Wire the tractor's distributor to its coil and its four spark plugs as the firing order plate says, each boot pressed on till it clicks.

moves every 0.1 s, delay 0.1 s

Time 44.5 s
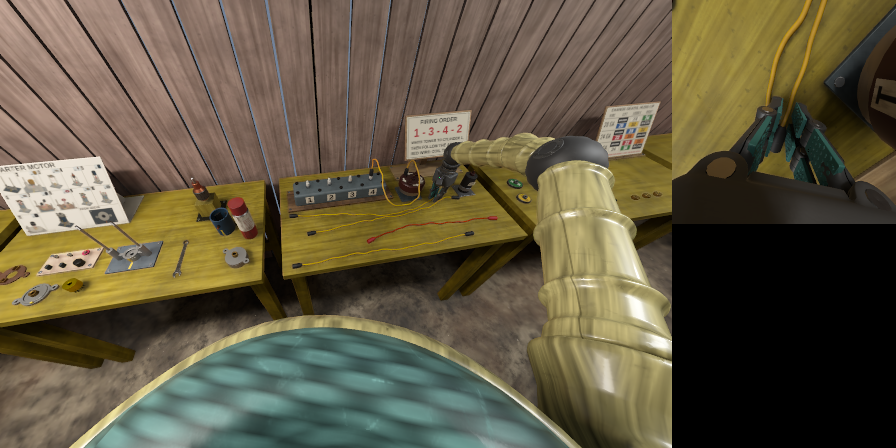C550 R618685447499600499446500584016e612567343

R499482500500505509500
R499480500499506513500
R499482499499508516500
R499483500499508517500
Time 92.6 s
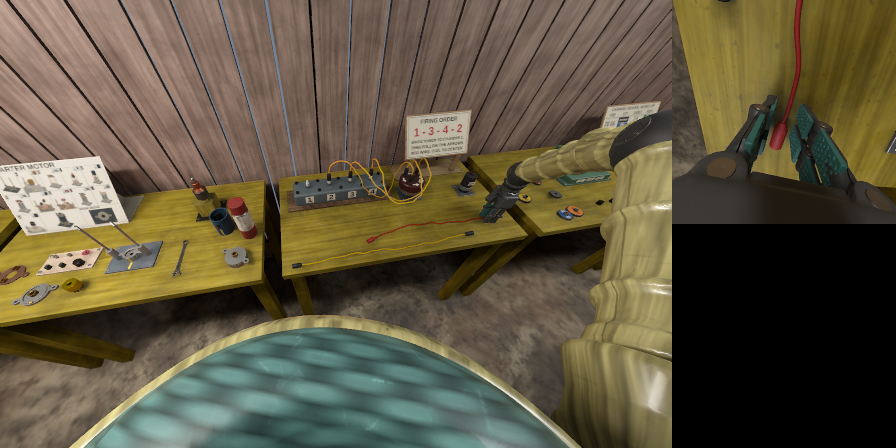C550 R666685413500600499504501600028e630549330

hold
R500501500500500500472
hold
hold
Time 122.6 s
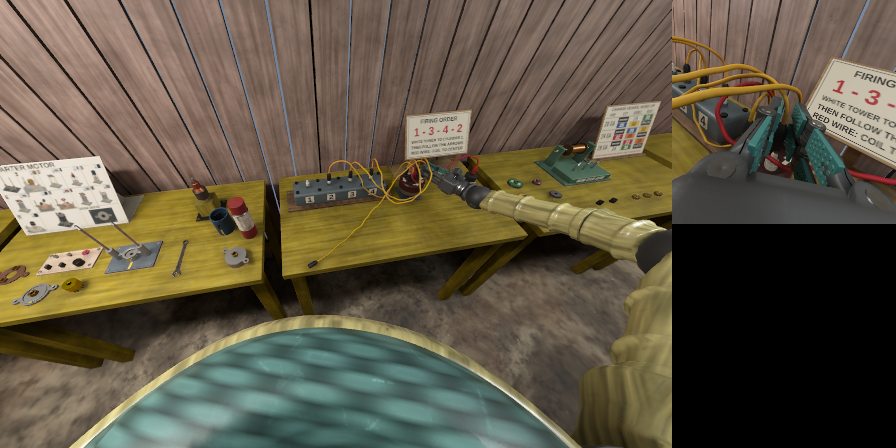C550 R596648448435500576576502565016e659589302

R500512500
R500512499
R499514499
R498513499
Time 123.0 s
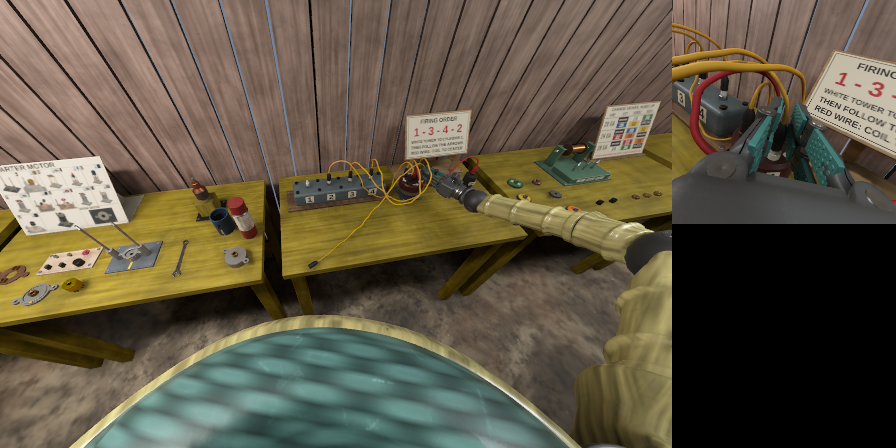C550 R596653449435500576576502565016e658592304

R498511499
hold
hold
hold
R499504500
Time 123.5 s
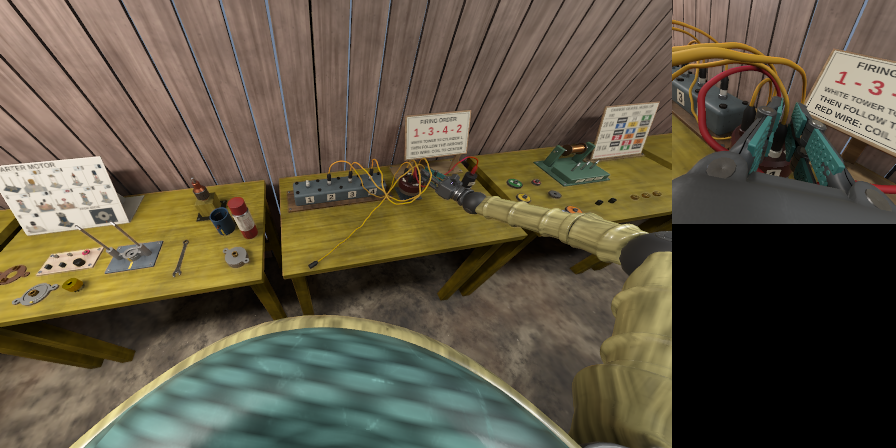C550 R597654449435498576576502565016e657594305

R500499501
R500498501
hold
hold
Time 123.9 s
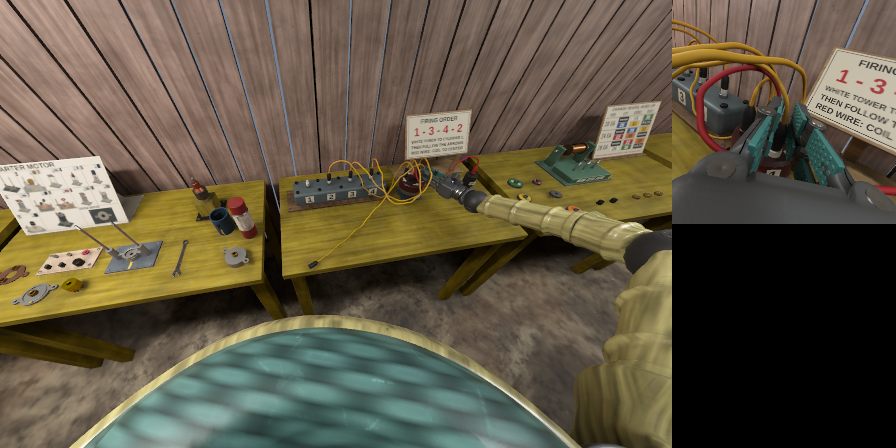C550 R596654449435500576576503565016e658592304

R499498501500500499510
R499498500500500499509
hold
R500499500
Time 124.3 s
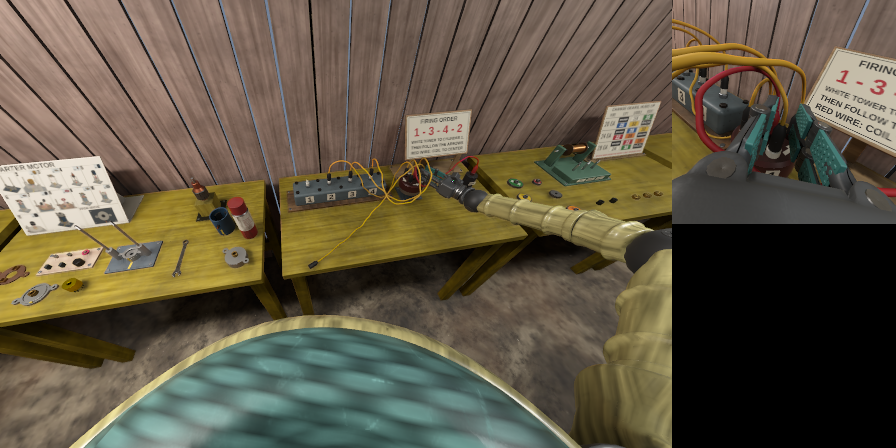C550 R596654449435501576576502565026e658591304

R502499498
R504498494
R509497485499501500500
R515495474496502499500
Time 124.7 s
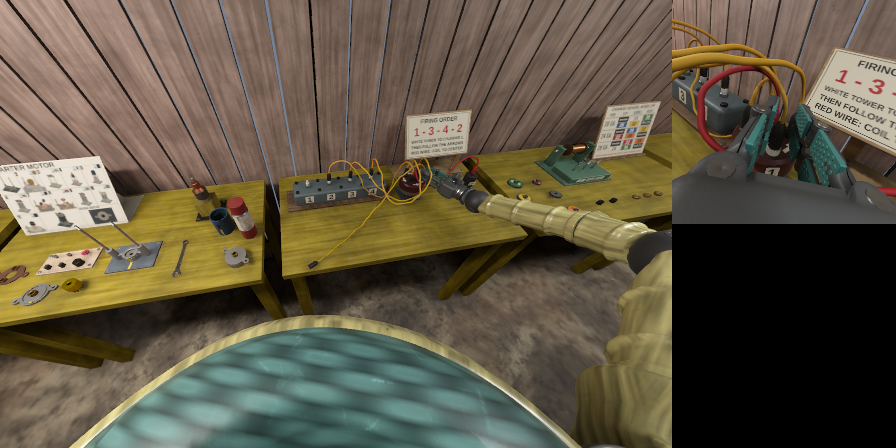C550 R597653447435501576576502565025e658591303

R517493464491504499500
R514492456487506498500
R508492451484507498500
R502491450483507498500
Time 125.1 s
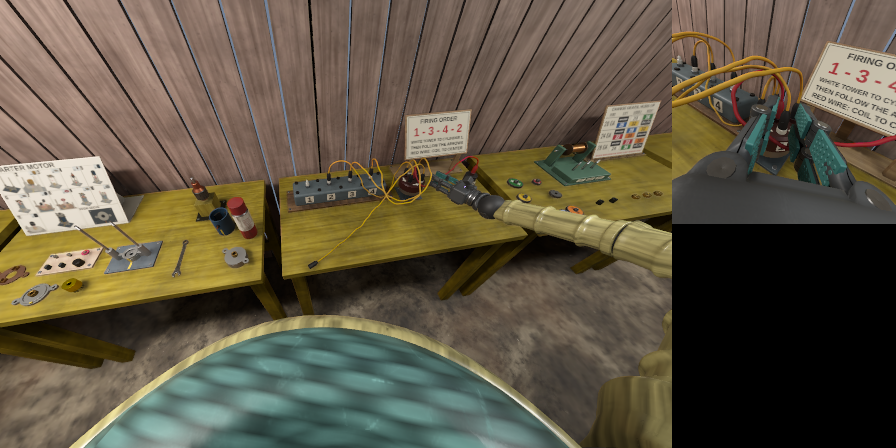C550 R604651433440512579580508559025e669584287

R495491451483507498500
R487493452483508499500
R480495455483507500500e513518456
R476496458484506500500e508514468
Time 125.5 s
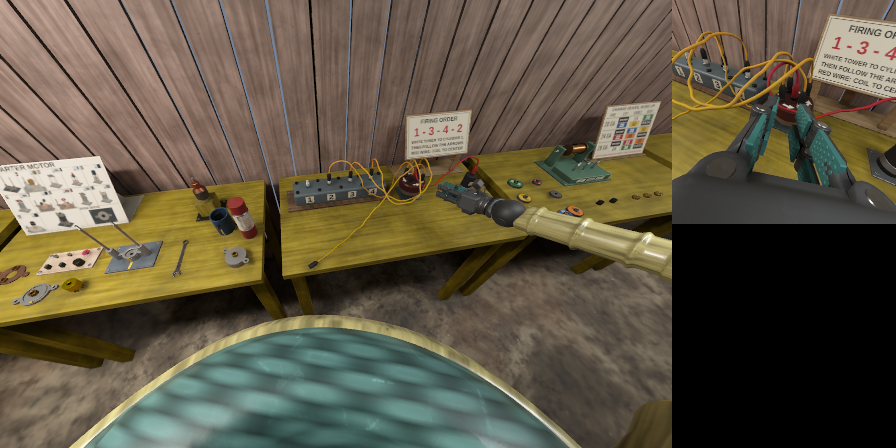C550 R603647412451533580587520545025e678580265

R472495463485507500500
R466495465484508500500
R461496465484508501500
R458496467484508501500
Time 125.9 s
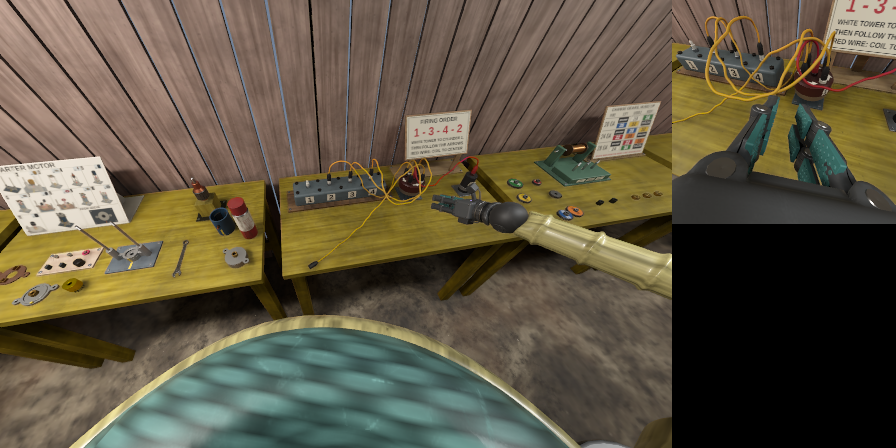C550 R591645394460552575591529529025e681585254

R456498470483509501500
R454499473483509502500
R452500475483509503500
R451501476483510503500e486504542
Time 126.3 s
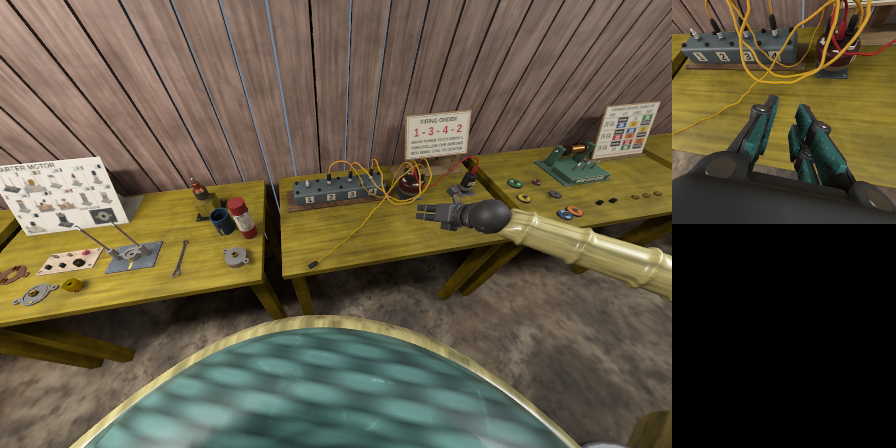C550 R573644380468569565593535509025e679585262

R450502478484511502500e482506548
R449503480484511502500e478506552
R448503481485511502535
R448505483485512502500
